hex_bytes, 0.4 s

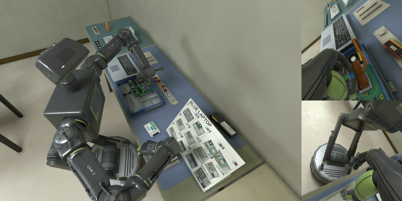R -31 840 311, 0 100 0, -93 0 38, 56, tips 15 11 124, 24 82 126, 6 83 125, -10 40 66, -22 39 60. L -59 858 882, 1 100 4, 48 3 -88, 8, tips 18 -30 107, 18 -60 108, 6 -45 63, -10 -43 56, -22 -41 51. Base. Camera 1737, -2 77 64, 100 2 0

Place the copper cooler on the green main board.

8057FF8018008008006968008008008008008008008008008008008008008008007808378BD8038138E8FFF800800800800800800800800800800800800800800800800800800
